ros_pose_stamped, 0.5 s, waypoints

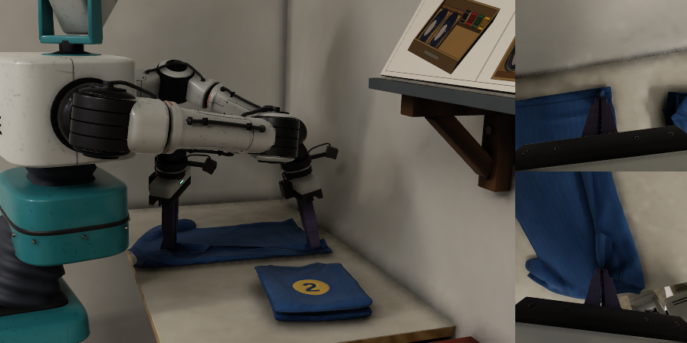R 302 130 31, 5 20 -98, -69 -70 -18, 4. L 596 -11 27, 25 -6 -97, -24 -97 0, 3. Base. Camera -223 -1137 489, 50 84 -21, 86 -51 2
right_pose: {position: {x: 0.3020, y: 0.1299, z: 0.0312}, orientation: {x: -0.921, y: 0.375, z: 0.013, w: 0.103}}
right_gripper: {position: 0.0037}
left_pose: {position: {x: 0.5959, y: -0.0110, z: 0.0265}, orientation: {x: 0.985, y: -0.118, z: 0.127, w: 0.014}}
left_gripper: {position: 0.0031}
base: {forward: 0.0000, left: 0.0000, turn_left: 0.000}

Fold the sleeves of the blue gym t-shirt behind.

right_pose: {position: {x: 0.3035, y: 0.1314, z: 0.0307}, orientation: {x: -0.921, y: 0.376, z: 0.014, w: 0.103}}
right_gripper: {position: 0.0187}
left_pose: {position: {x: 0.5966, y: -0.0080, z: 0.0264}, orientation: {x: 0.985, y: -0.118, z: 0.128, w: 0.016}}
left_gripper: {position: 0.0181}
